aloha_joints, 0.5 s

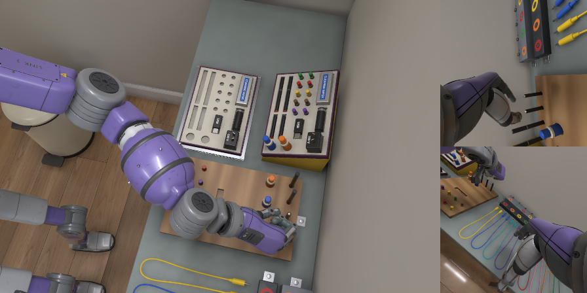R joints 24 33 -12 144 21 -103 33, 362 -192 130, -10 0 -99, 99 0 -10, 96, tips 15 -12 123, 21 106 124, 4 106 125, -13 107 122. L joints 72 12 -61 72 -6 -57 2, 677 57 86, 54 55 -64, -71 70 1, 14, tips 15 -27 124, 16 -68 125, 6 -43 74, -10 -40 66. Torso joints 449. Base. Camera 572 -119 914, -4 37 -93, 100 7 -2
[1.248, 0.209, -1.069, 1.248, -0.100, -0.987, 0.035, 0.15, 0.015, -0.027, 0.124, 0.016, -0.068, 0.125, 0.006, -0.043, 0.074, -0.010, -0.040, 0.066, 0.421, 0.570, -0.206, 2.511, 0.363, -1.804, 0.582, 1.00, 0.015, -0.012, 0.123, 0.021, 0.106, 0.124, 0.004, 0.106, 0.125, -0.013, 0.107, 0.122, 0.449, 0.000, 0.000, 0.000]

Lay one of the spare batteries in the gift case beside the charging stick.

[1.215, 0.121, -1.116, 1.049, -0.280, -0.811, 0.121, 0.14, 0.015, -0.027, 0.124, 0.016, -0.067, 0.125, 0.006, -0.044, 0.073, -0.010, -0.040, 0.065, 0.420, 0.570, -0.205, 2.511, 0.364, -1.803, 0.582, 1.00, 0.015, -0.012, 0.123, 0.021, 0.106, 0.124, 0.004, 0.106, 0.125, -0.013, 0.107, 0.122, 0.449, 0.000, 0.000, 0.000]
